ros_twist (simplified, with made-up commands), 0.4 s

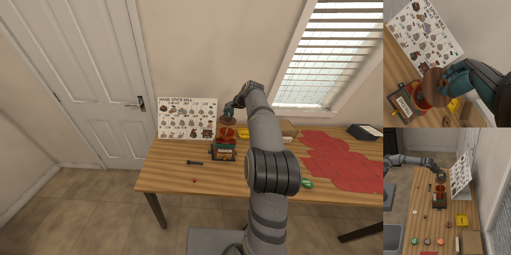R 591 9 284, 0 0 -100, 97 26 0, 18, tips 13 22 105, 20 52 105, 5 53 105. Base. Camera 25 164 662, 78 5 -63, 6 -100 0

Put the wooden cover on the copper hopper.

twist: {linear: {x: -0.001, y: -0.004, z: -0.015}, angular: {x: 0.00, y: 0.00, z: 0.00}}
gripper: {position: 0.003}
thumb: {thumb_x: 0.000, thumb_y: 0.000, thumb_z: 0.000}
index: {index_x: 0.000, index_y: 0.000, index_z: 0.000}
middle: {middle_x: 0.000, middle_y: 0.000, middle_z: 0.000}
cmd_vel: {linear: {x: 0.000, y: 0.000}, angular: {z: 0.000}}
